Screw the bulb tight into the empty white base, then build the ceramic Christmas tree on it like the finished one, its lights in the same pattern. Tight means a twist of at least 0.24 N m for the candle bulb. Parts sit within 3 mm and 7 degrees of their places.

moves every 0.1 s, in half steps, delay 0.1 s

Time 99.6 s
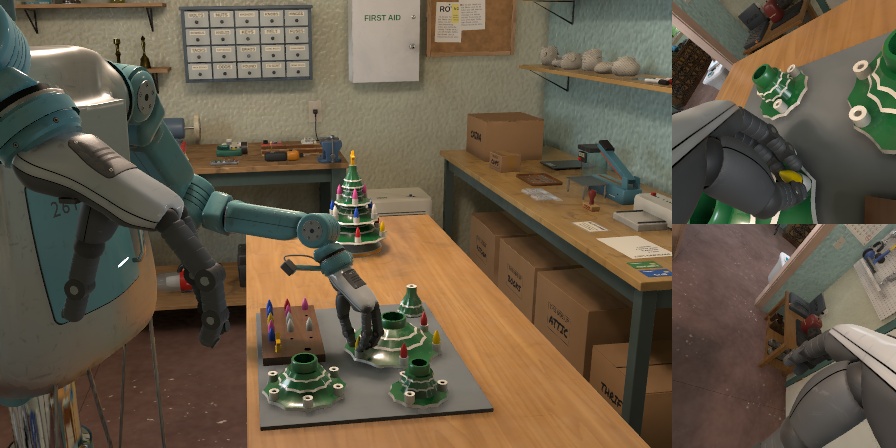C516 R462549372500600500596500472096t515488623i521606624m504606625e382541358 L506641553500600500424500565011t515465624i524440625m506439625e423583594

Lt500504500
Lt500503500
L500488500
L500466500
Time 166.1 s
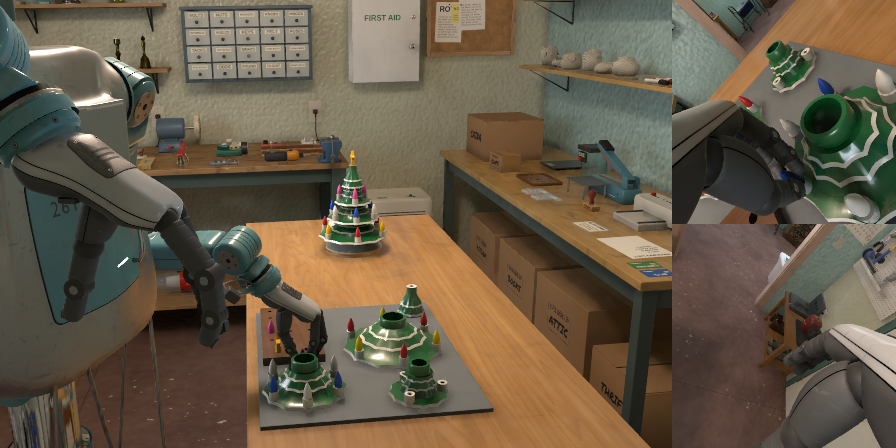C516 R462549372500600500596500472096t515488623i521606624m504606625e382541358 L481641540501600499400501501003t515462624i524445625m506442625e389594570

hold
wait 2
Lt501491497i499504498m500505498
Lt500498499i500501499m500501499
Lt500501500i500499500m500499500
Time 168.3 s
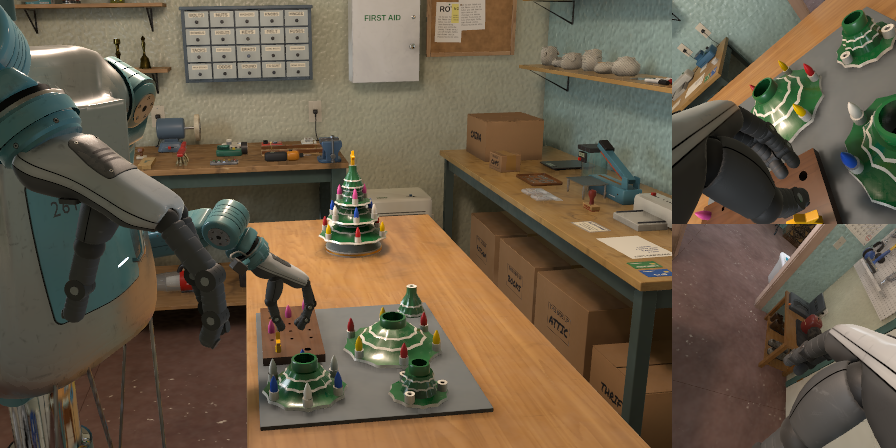C516 R462549372500600500596500472096t515488623i521606624m504606625e382541358 L474630554500600499409500459019t515470624i524436625m507436625e386593572

L453512595502434501500e470484509
L461516583502438501500e484490506
L471522559502446501500e496500494
L483522536502458501500e505504493
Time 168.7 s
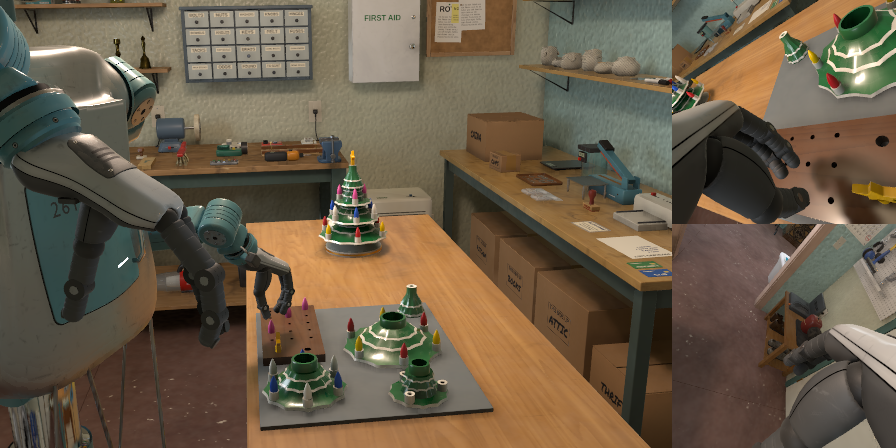C516 R462549372500600500596500472096t515488623i521606624m504606625e382541358 L465632573500600500437500422019t515470624i524436625m507436625e379589575

L493514517500478500500
hold
L500500500
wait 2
L501502498
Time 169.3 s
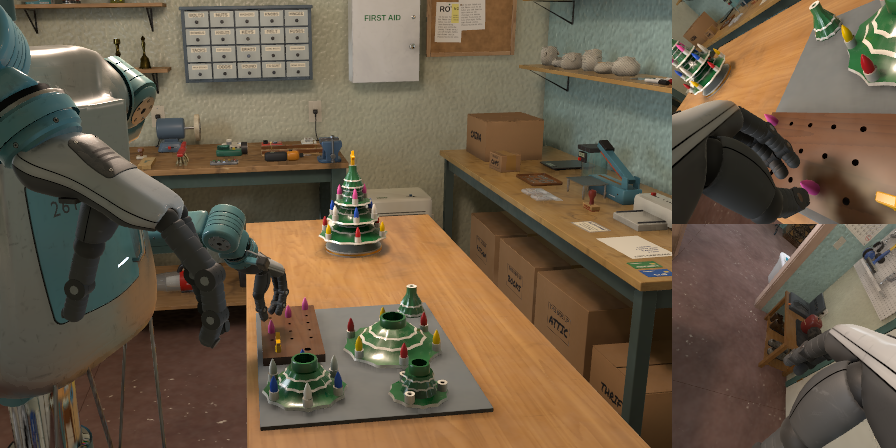C516 R462549372500600500596500472096t515488623i521606624m504606625e382541358 L463635576500600500449500414019t515470624i524436625m507436625e379589574

L501516498
L502530501
L502536501
L500532500t500497500i500502500m500502500
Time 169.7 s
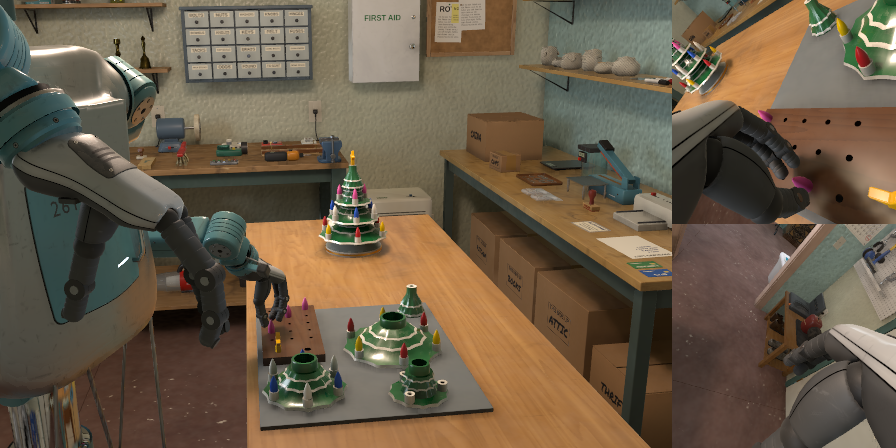C516 R462549372500600500596500472096t515488623i521606624m504606625e382541358 L464639576500600500449500414019t515470624i524436625m507436625e379590573

L500520500t500495500i500504500m500504500
Li500504500m500504500
Lt500496500i500505500m500505500
Lt500496500i500505500m500505500
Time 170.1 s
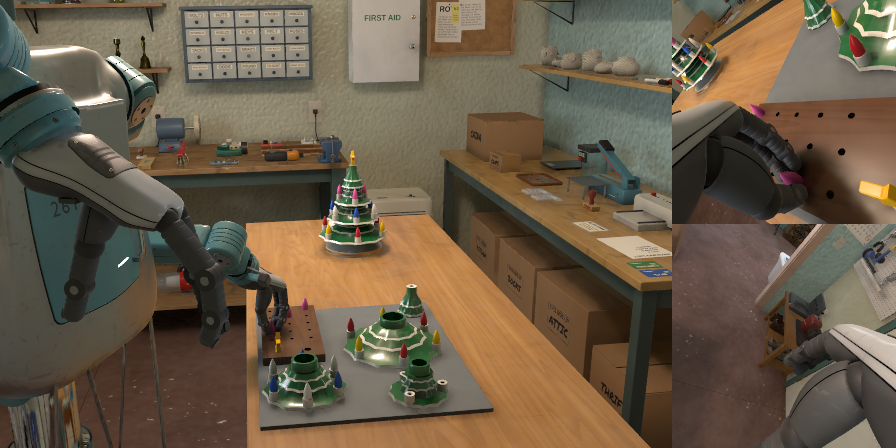C516 R462549372500600500596500472096t515488623i521606624m504606625e382541358 L464643576500600500449500414011t515466624i524439625m507440625e379590572

Lt500496500i500505500m500505500
Lt500501500i500505500m499500500
Lt500498499i500501499m500501499
Lt501492497i499502498m500503498
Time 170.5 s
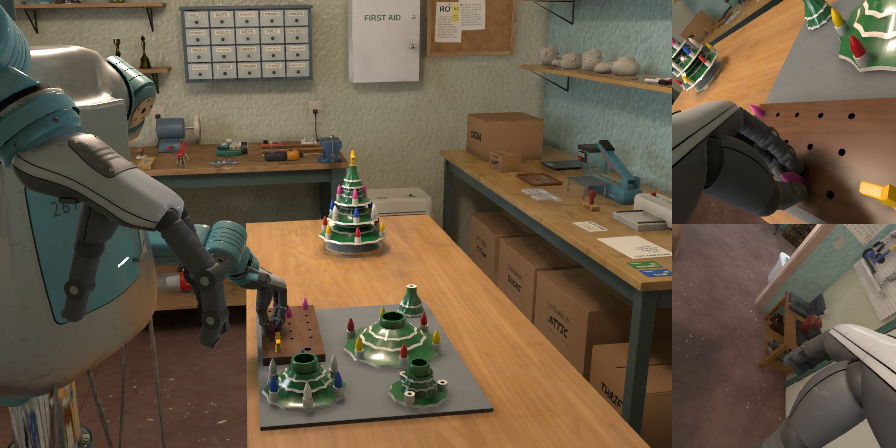C516 R462549372500600500596500472096t515488623i521606624m504606625e382541358 L464642576500600500449500414007t515465625i524444626m506442626e379590572

Lt501489496i499502498m500505498
L500498500t501490497i499503499
L500484500i499504499
L501468498t500493498
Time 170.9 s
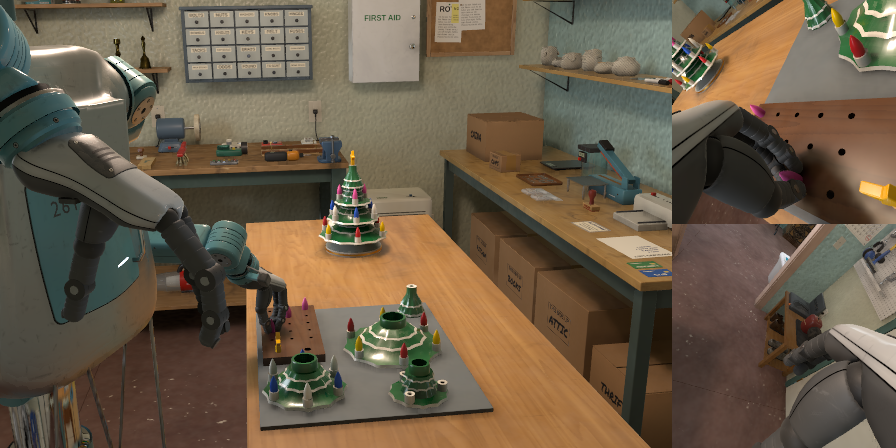C516 R462549372500600500596500472096t515488623i521606624m504606625e382541358 L464642576500600500449500414005t516463624i524443625m506443625e379590572

L515460489e522508505
L534458475e545520497
L562460456e578534479
L586464440e605540462
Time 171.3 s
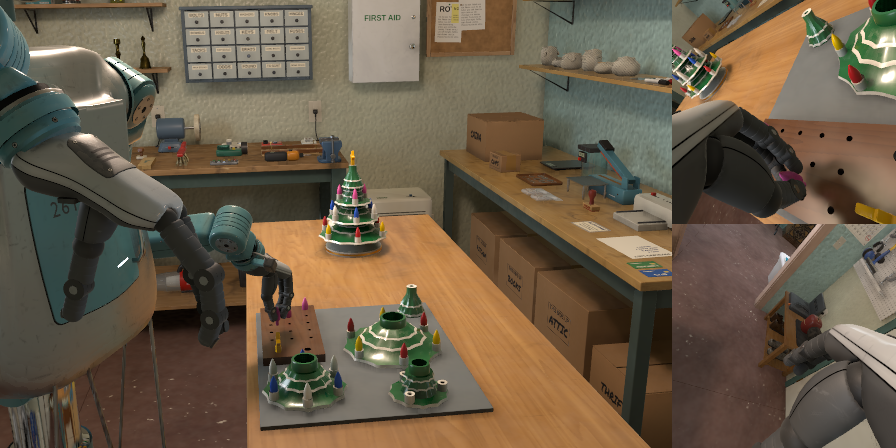C516 R462549372500600500596500472096t515488623i521606624m504606625e382541358 L469634572500600500449500414005t516463624i523443625m506443625e384592572

L598468431e622534451
L603472426e625524446
L603474426t500490497i499505498m500506497e622512441
L605478425t500489496i499506498e617500438
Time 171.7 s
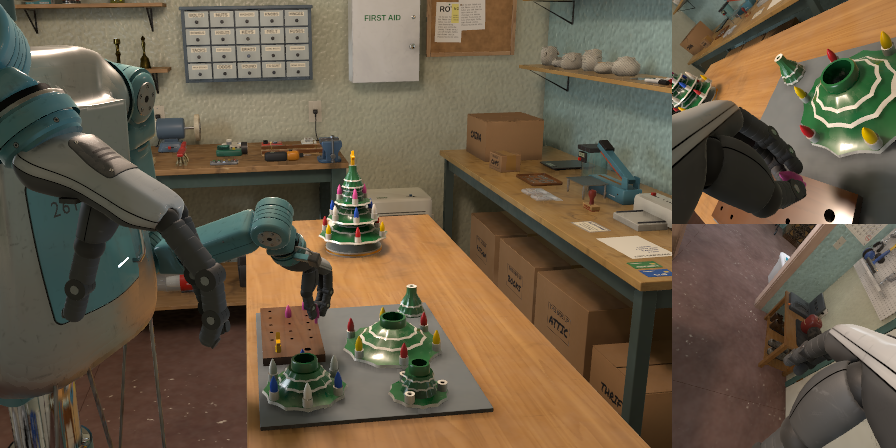C516 R462549372500600500596500472096t515488623i521606624m504606625e382541358 L489627557500600500449500414005t516463624i523443625m506443625e408599563

L605482425e611488436
L605486425e605478436
L605492425e601468434
L606498423e597456434
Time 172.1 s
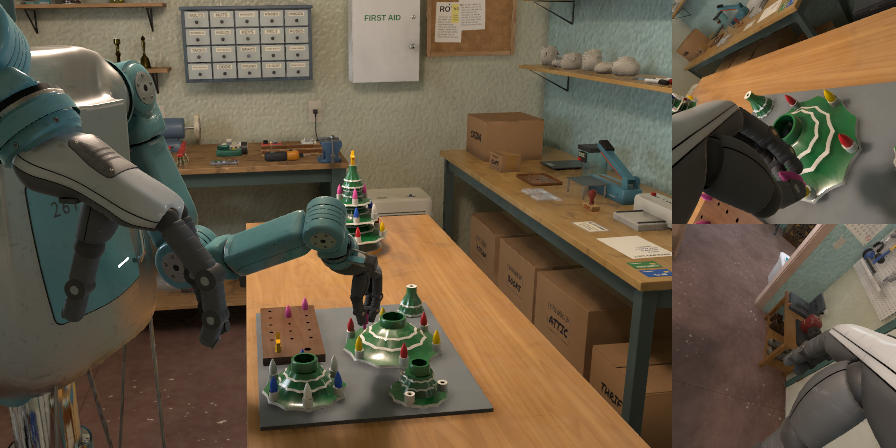C516 R462549372500600500596500472096t515488623i521606624m504606625e382541358 L512624541499600500449500414004t516463624i524444625m507443625e432597549

L605506425
L602516428
L585532438498500499500
L566544452
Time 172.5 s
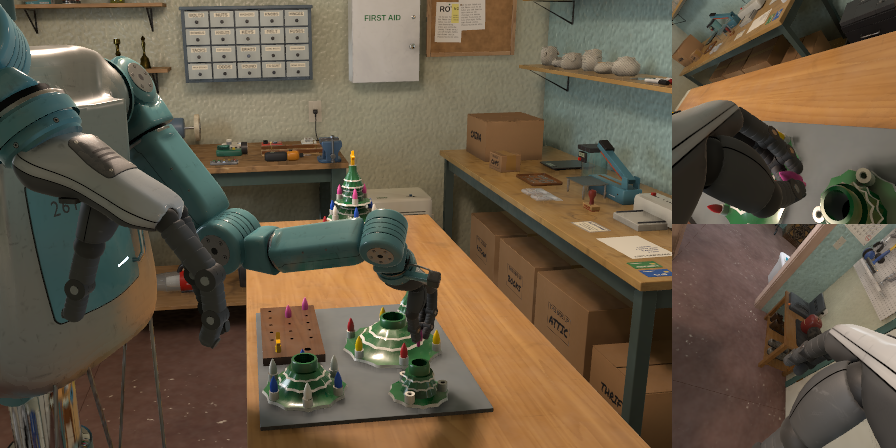C516 R462549372500600500596500472096t515488623i521606624m504606625e382541358 L534626526499600500449500414004t516463624i524444625m507443625e452586535

L538552471
L518550488
L503534497
L500514500
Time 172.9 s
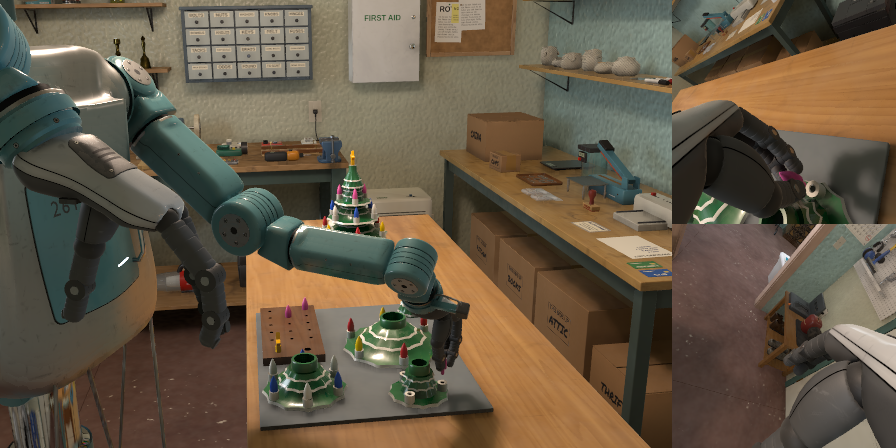C516 R462549372500600500596500472096t515488623i521606624m504606625e382541358 L541636521499600500449500414004t516463624i524444625m507443625e462575528

L500504500t499493498i499503499m499505498
hold
hold
L500504500m500504498
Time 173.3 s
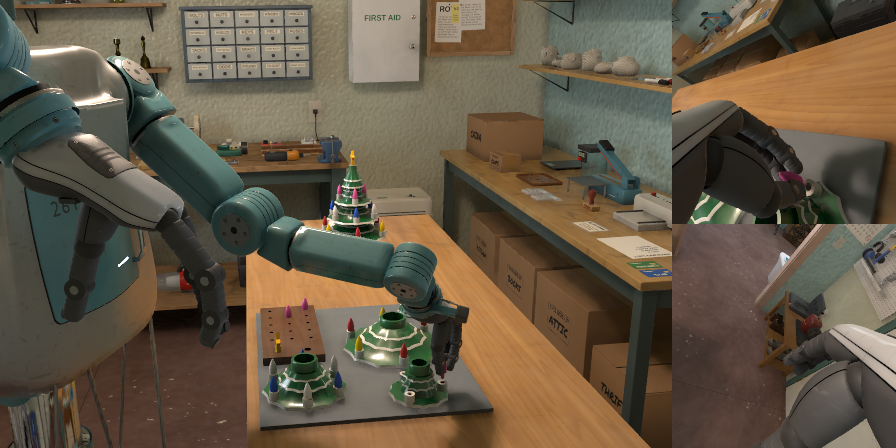C516 R462549372500600500596500472096t515488623i521606624m504606625e382541358 L541636520500600500449500414005t515463624i523444625m506443625e462575527

L500510500
L500512500
L500512500
L500510500
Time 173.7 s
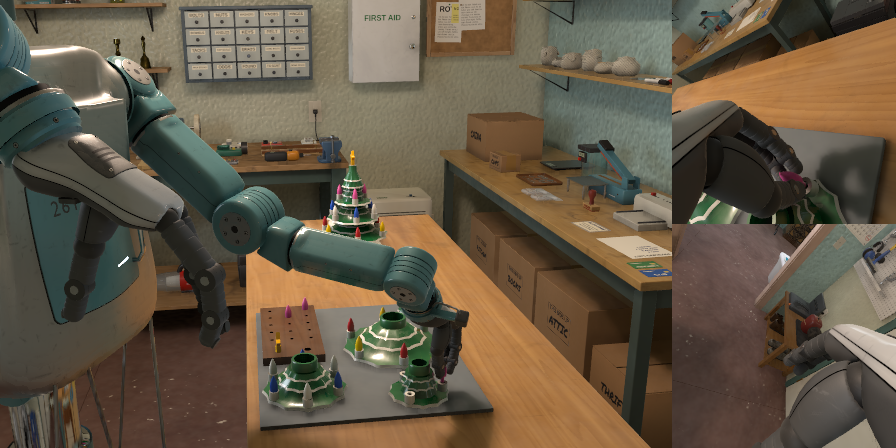C516 R462549372500600500596500472096t515488623i521606624m504606625e382541358 L541638521499600500449499414005t515463624i523444625m506443625e462574527

L500510500
L500512500e507496505
L500512500e507496505
Le503498503
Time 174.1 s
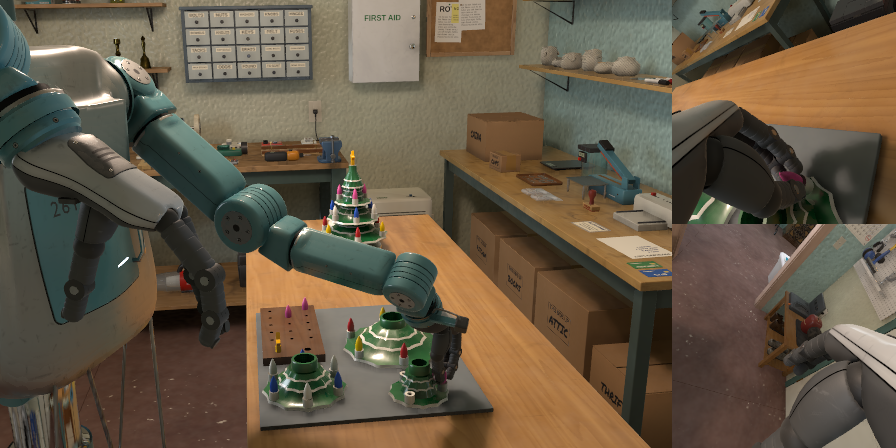C516 R462549372500600500596500472096t515488623i521606624m504606625e382541358 L541641521500600500449500414005t515463624i523444625m506443625e463574527

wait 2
Lt500494498i500503499m500503499
Lt500498500i500501500m500501500
Lt500501500i500499500m500499500
Lt500501500i500498500m500499500
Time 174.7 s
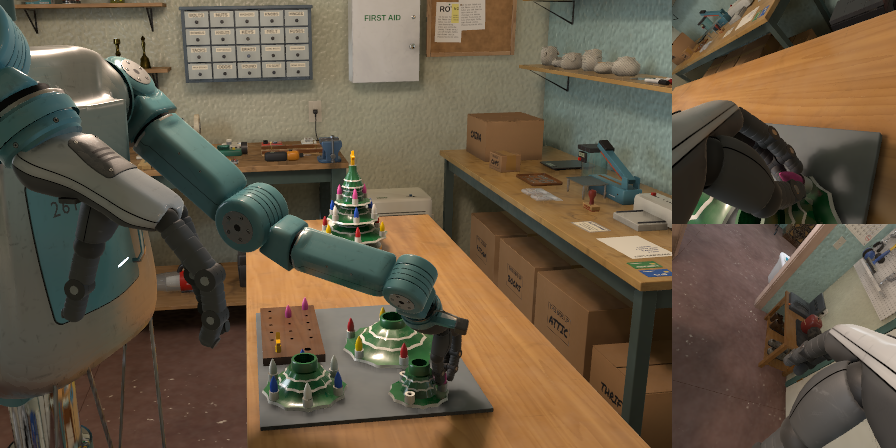C516 R462549372500600500596500472096t515488623i521606624m504606625e382541358 L541641521500600500449500414005t515464624i524443625m506443625e463573528

Lt500502500i500498500m500498500
Lt500502500i500497500m500497500
Lt500505500i500495500m500495500
hold
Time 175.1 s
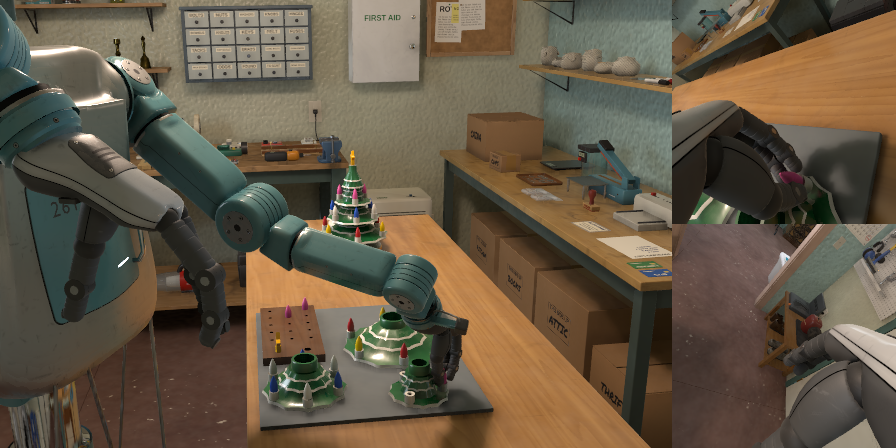C516 R462549372500600500596500472096t515488623i521606624m504606625e382541358 L541641521500600500449499414010t515466624i524441625m506441625e463573528

Li500496500m500497500
hold
L500496500m500499500
L500476500
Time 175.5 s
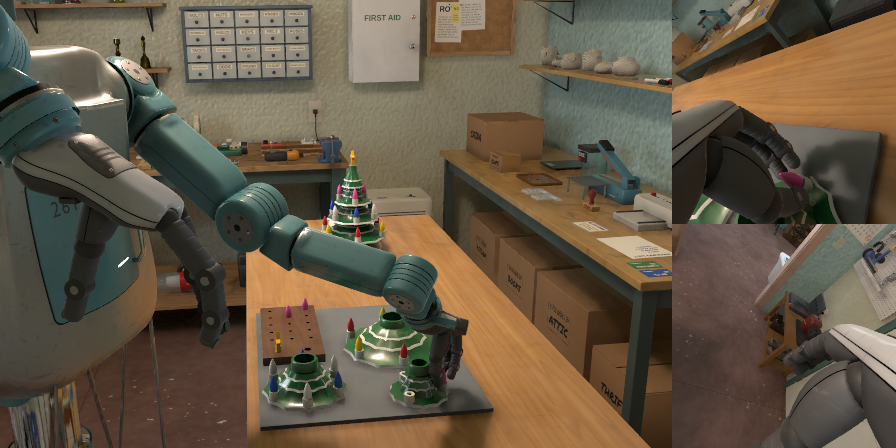C516 R462549372500600500596500472096t515488623i521606624m504606625e382541358 L541641521500600500449499414019t515470624i524436625m506436625e463573528

L499456502
L488450512500502500500
L476452527
L452464552502504501500
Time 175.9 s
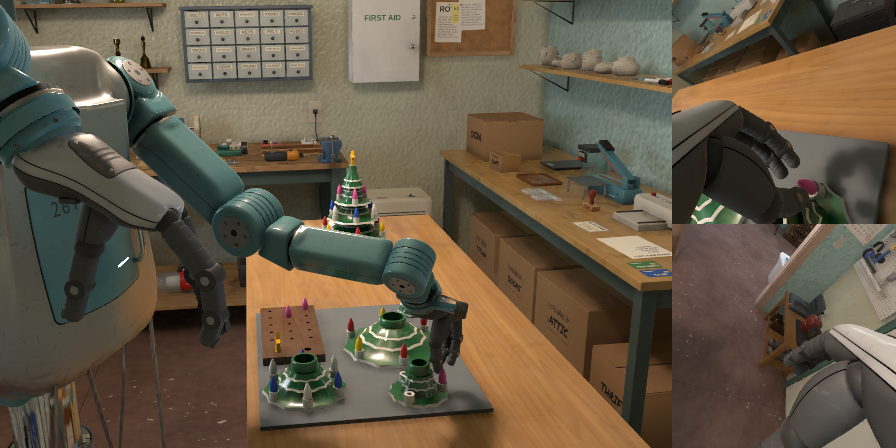C516 R462549372500600500596500472096t515488623i521606624m504606625e382541358 L540634521500600500449500414019t515470624i524436625m506436625e461577530

L432476574502506501500
L418488587500508500500
L412494591500506500500e416550591
L411500593502504501500
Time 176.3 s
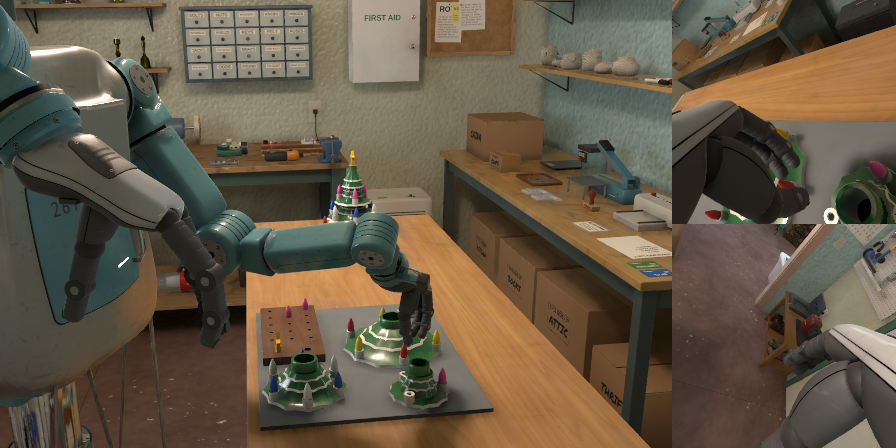C516 R462549372500600500596500472096t515488623i521606624m504606625e382541358 L527628535500600500445500416019t515470624i524436625m506436625e447590544

L413506594501504503500
L413510594499504502500
L413510594500504500500
L413512594502506501500
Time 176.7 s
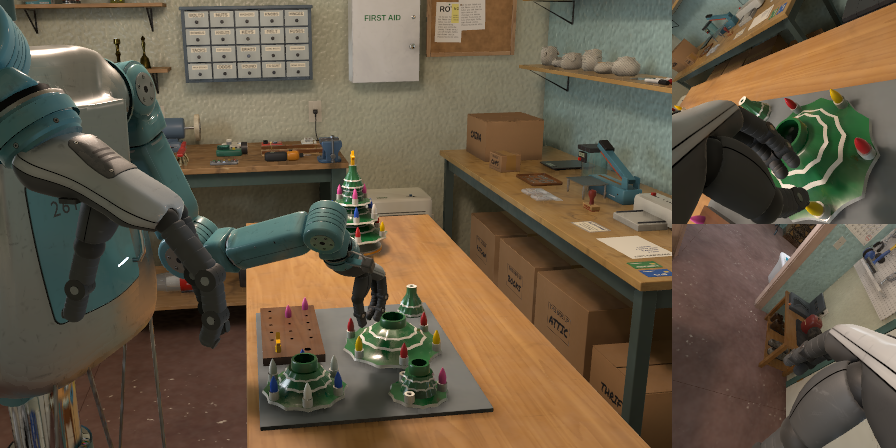C516 R462549372500600500596500472096t515488623i521606624m504606625e382541358 L509629555500600500443500418019t515470624i524436625m506436625e428596562

L411512593e400484579
L414514592499504502500
L414516592499506502500
L415516590500506500500
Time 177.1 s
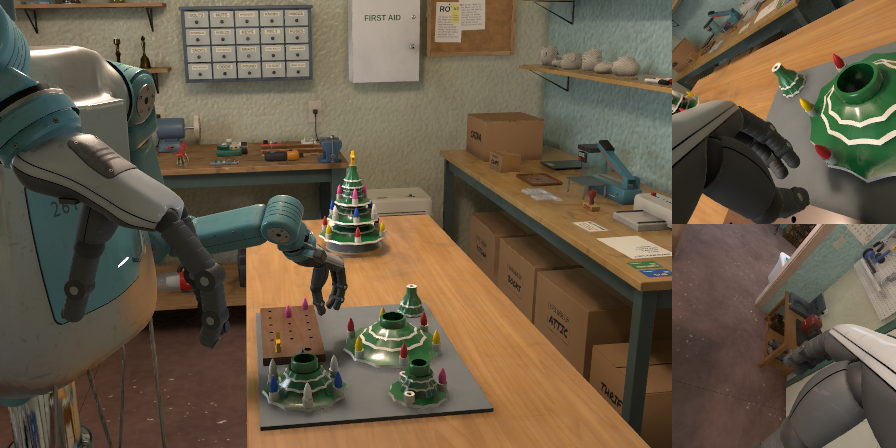C516 R462549372500600500596500472096t515488623i521606624m504606625e382541358 L490631575500600500440500420019t515470624i524436625m506436625e406594579

L420516583500506500500
L437512567502504501500
L457510547502504501500e451466523
L477506523
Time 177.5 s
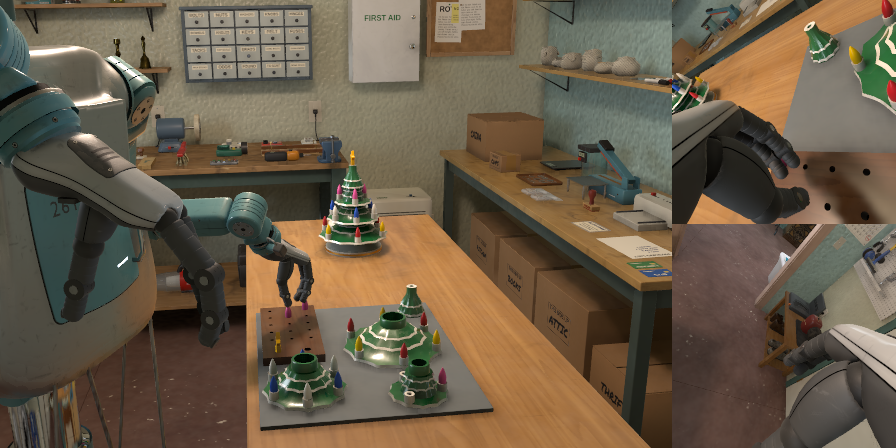C516 R462549372500600500596500472096t515488623i521606624m504606625e382541358 L473634592500600500436500423019t515470624i524436625m506436625e385584588

L492502508
hold
hold
L500518500
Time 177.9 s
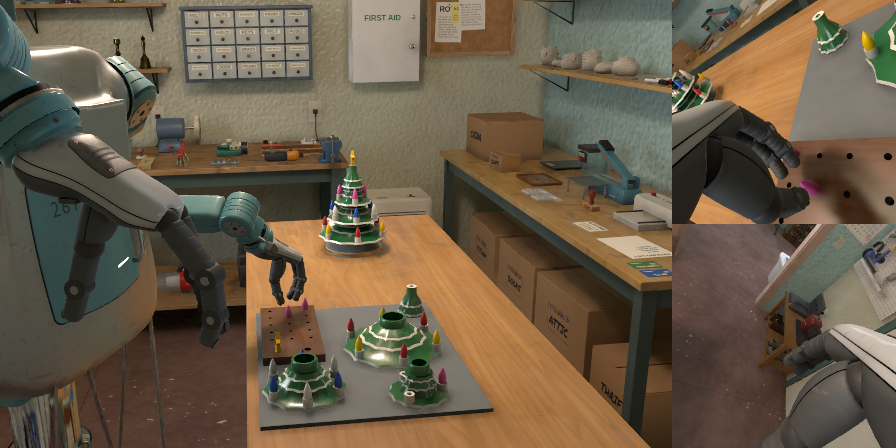C516 R462549372500600500596500472096t515488623i521606624m504606625e382541358 L471635595500600500435500424019t515470624i524436625m506436625e382582590

L500534500
L501538498
L501532498t500498500i500502500m500502500
L500518500t500496500i500504500m500505500
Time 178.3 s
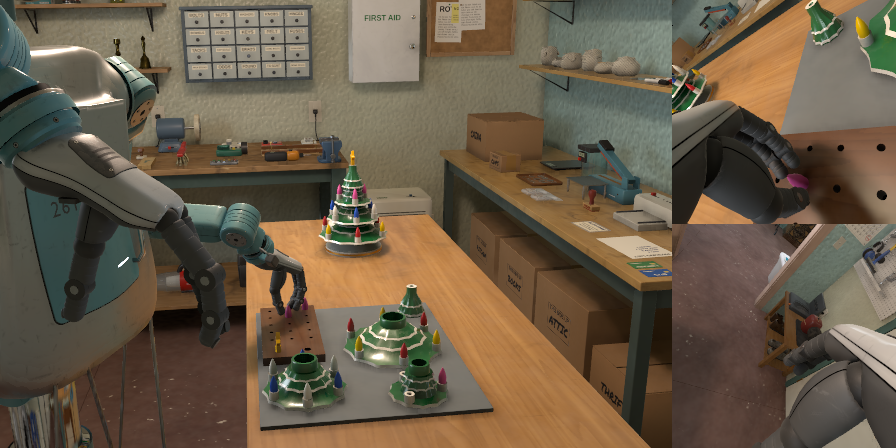C516 R462549372500600500596500472096t515488623i521606624m504606625e382541358 L471641595499600500435500424019t515470624i524436625m506436625e382583588

L500506500t500496500
Lt500496500i500504500m500505500
Lt500496500i500504500m500505500
Lt500496500i500504500m500505500
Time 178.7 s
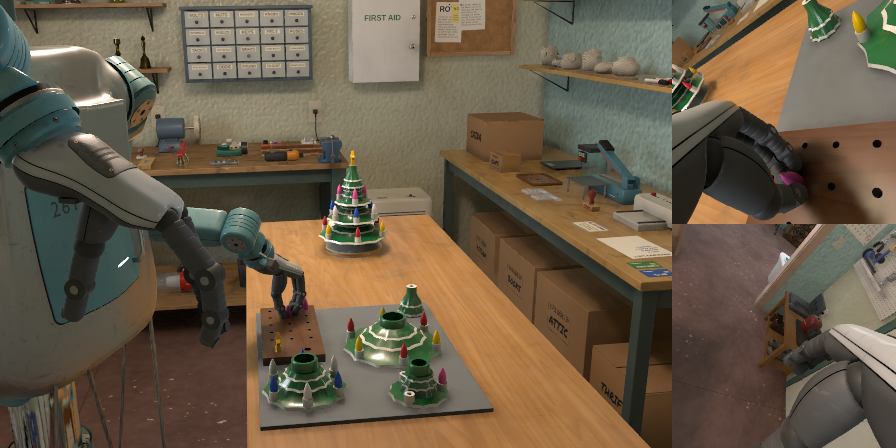C516 R462549372500600500596500472096t515488623i521606624m504606625e382541358 L471642595500600500435500424010t515466624i524440625m506441625e383584587

Lt500498500i500504500m500500499
Lt500501500i500505500m500499500
Lt500499500i499500500m500502500
Lt500493498i499501499m500505499
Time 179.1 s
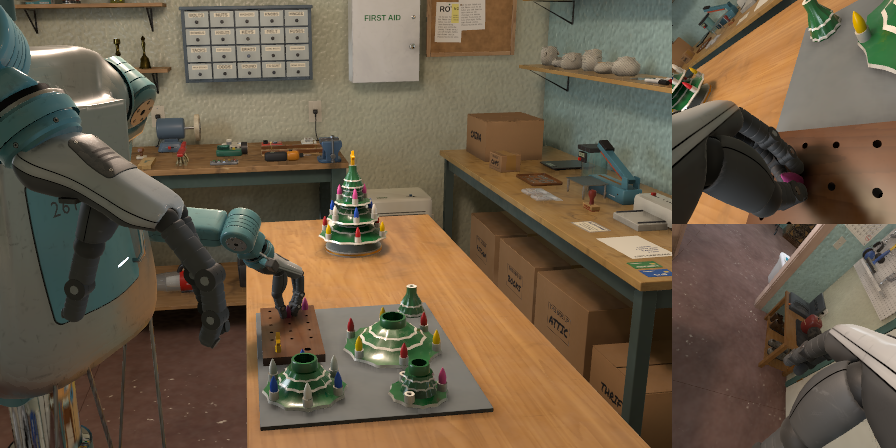C516 R462549372500600500596500472096t515488623i521606624m504606625e382541358 L471642595500600500435500424007t515465625i524444626m506442625e383584587

Lt501489497i499502499m500507498
Li500503499
L500498500i499504498
L500484500m499506497
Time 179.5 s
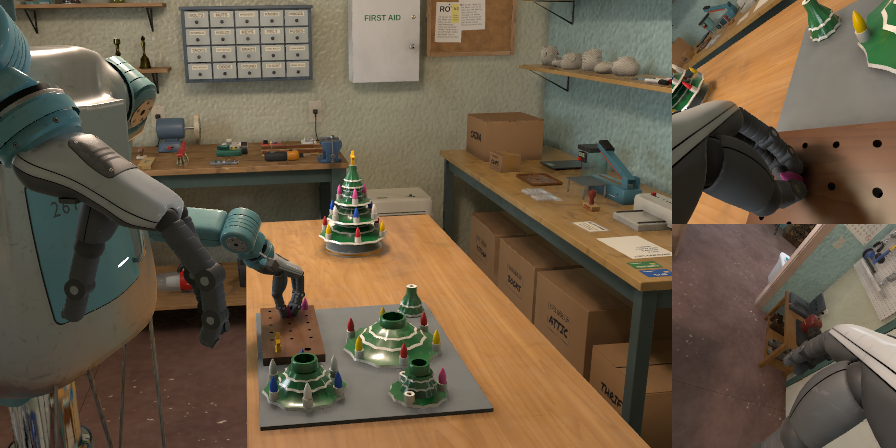C516 R462549372500600500596500472096t515488623i521606624m504606625e382541358 L471642595500600500435500424005t516463624i524444625m507443626e383584587

L501468498500502500500i499504499
L511462485500518500500e504482528
L524462464500536500500e512474540
L542468437500550500500t500490497e531480541
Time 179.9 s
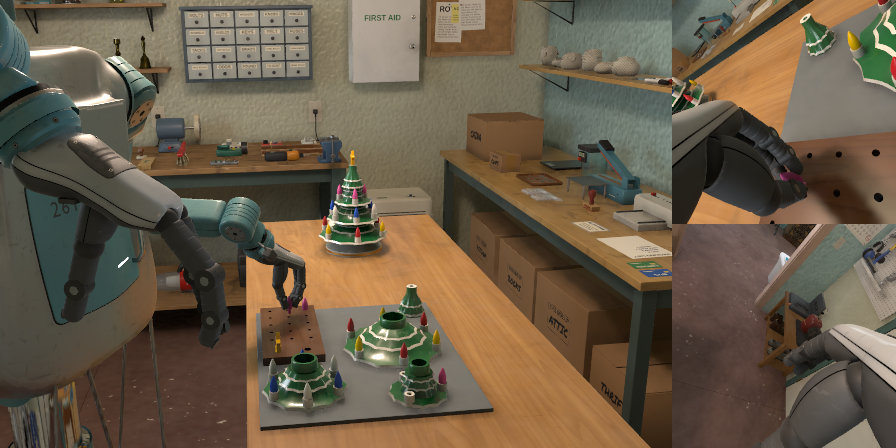C516 R462549372500600500596500472096t515488623i521606624m504606625e382541358 L472636593500600500429500430005t516464624i524444625m506444626e383582590

L557472416500558500500e554490538
L568476400500556500500t500489496e575502529
L571478393498552499500t500488496i499505498m500507497
L572482391497548501500t500487496
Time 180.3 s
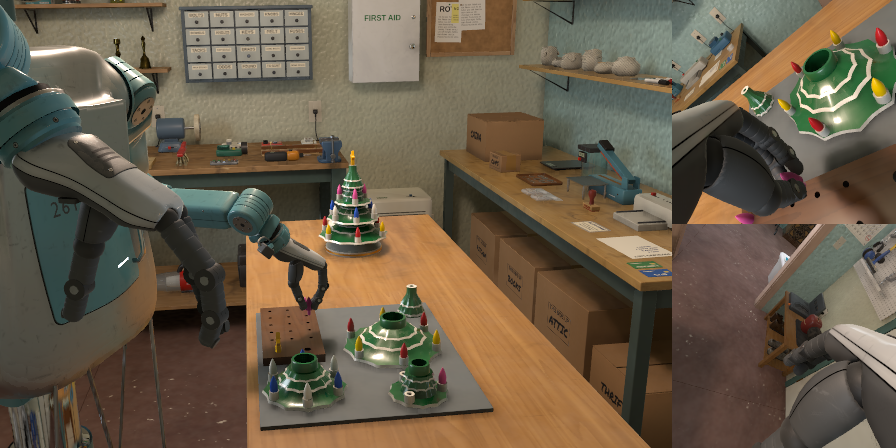C516 R462549372500600500596500472096t515488623i521606624m504606625e382541358 L485630574500600501407500463004t516463624i524444625m506443626e393580597

L571486393497546501500
L573490394500544500500
L573492392498544499500
L574494390498546499500
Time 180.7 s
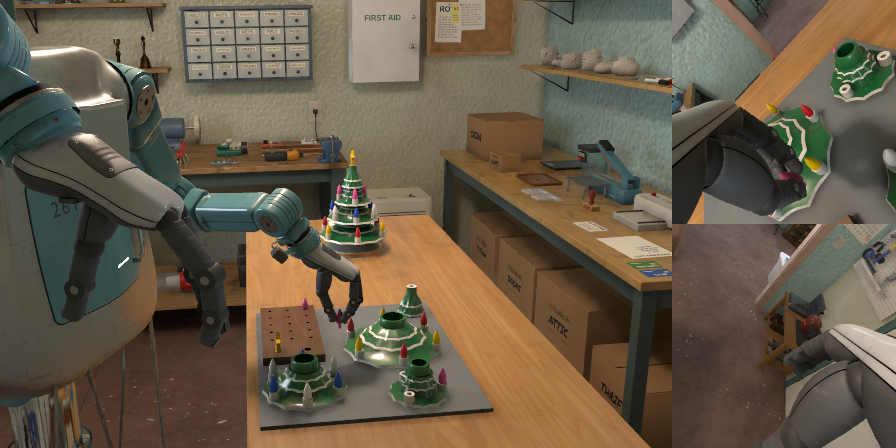C516 R462549372500600500596500472096t515488623i521606624m504606625e382541358 L500628551499600501400499496004t515463624i524444625m507443626e414583595

L572498389498548499500
L572504389498550499500
L572510389498552499500
L569520399498558499500
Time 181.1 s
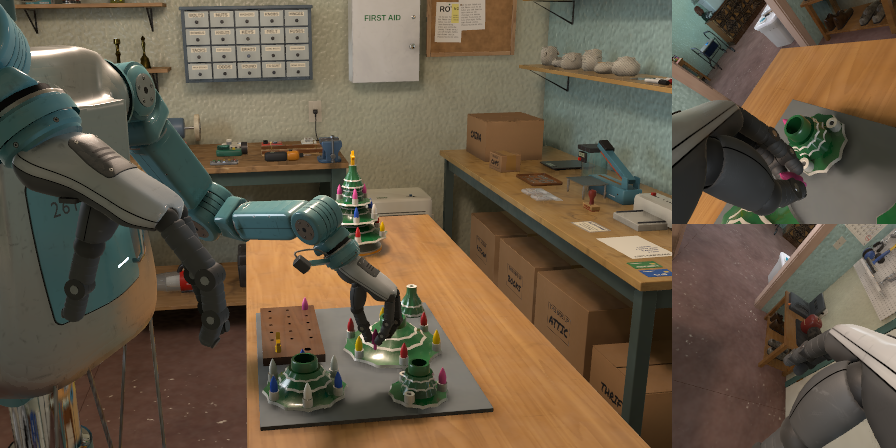C516 R462549372500600500596500472096t515488623i521606624m504606625e382541358 L515628528500600501405499532004t515463624i524444625m507443626e434586585

L558528414498558499500
L540536441498544499500
L523538466498524499500
L509526484498510499500
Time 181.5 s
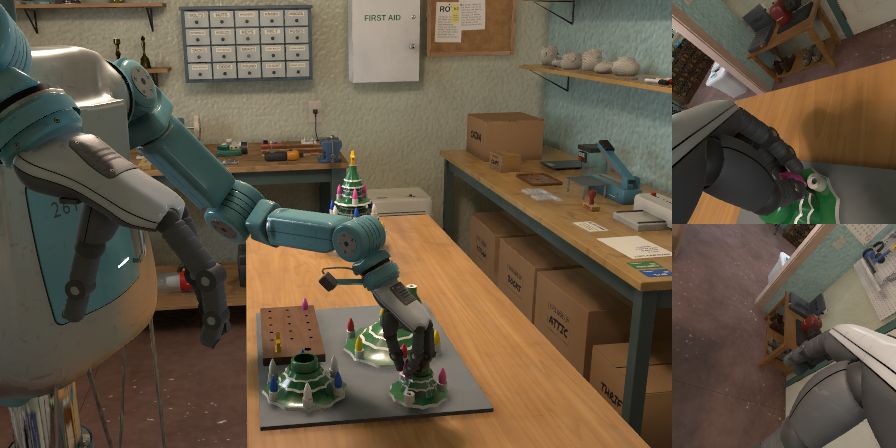C516 R462549372500600500596500472096t515488623i521606624m504606625e382541358 L526634513500600501422499563004t515463624i524444625m507443626e450583573

hold
hold
hold
L500502500
L500508500
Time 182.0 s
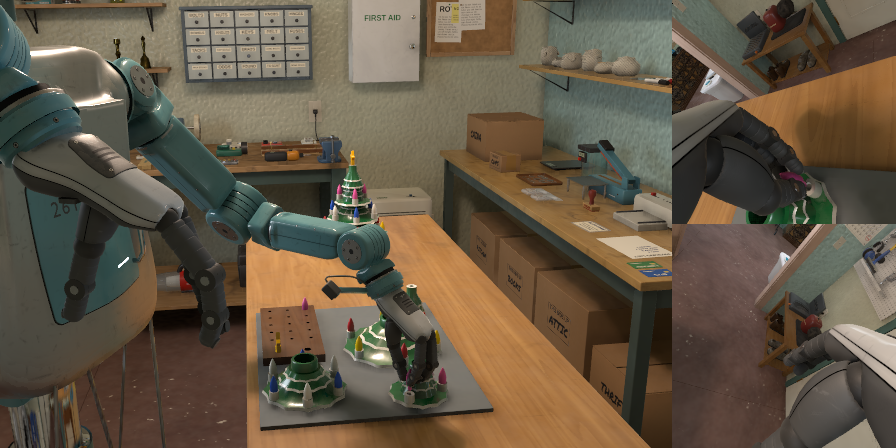C516 R462549372500600500596500472096t515488623i521606624m504606625e382541358 L526636512500600501424500565004t515463624i524444625m507443626e451583571

L500510500
L500510500
L500512500
L500512500
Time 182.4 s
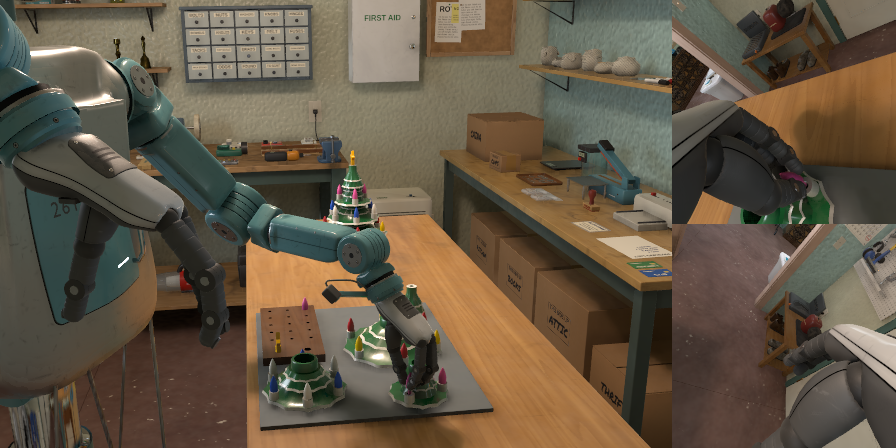C516 R462549372500600500596500472096t515488623i521606624m504606625e382541358 L526638512500600501424500565004t515463624i524444625m507443626e451583570

L500510500
L500510500
L500510500
hold
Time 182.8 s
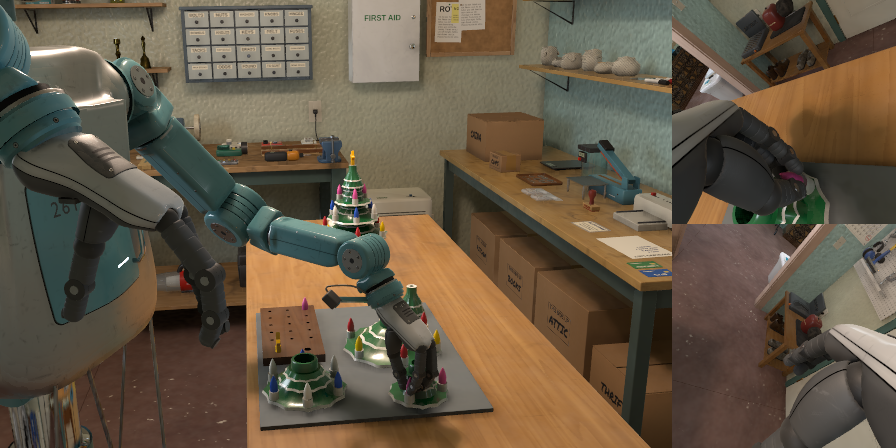C516 R462549372500600500596500472096t515488623i521606624m504606625e382541358 L526641512500600501424500565004t515463624i524444625m507443626e451584570

hold
Lt500491497i499503499m499506497
Lt500497499i500501500m500502499
Lt500501500i500499500m500499500
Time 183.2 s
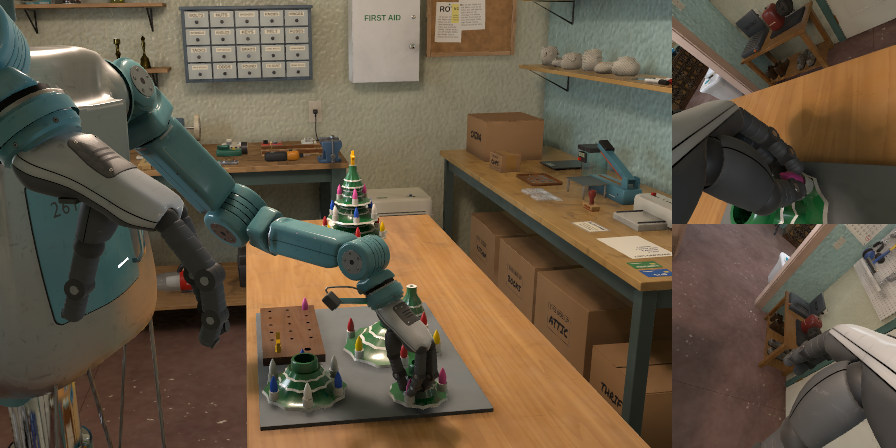C516 R462549372500600500596500472096t515488623i521606624m504606625e382541358 L526641512500600501424500565004t515463624i524444625m506443626e451584569

Lt500501500i500499500
Lt500502500i500498500m500498500
Lt500502500i500497500m500497500
Lt500505500i500494500m500493500
Lt500505500i500494500
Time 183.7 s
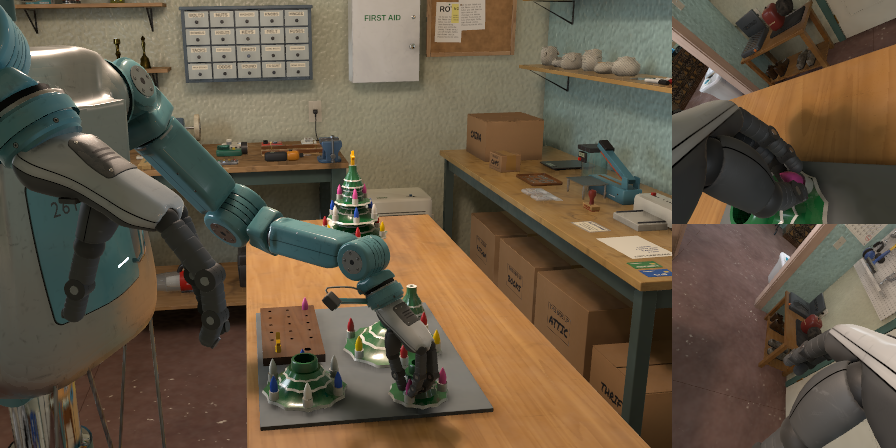C516 R462549372500600500596500472096t515488623i521606624m504606625e382541358 L526641512500600501424500565009t515466625i524442625m507441626e451584569

hold
hold
L500496500m500500499
L500476500
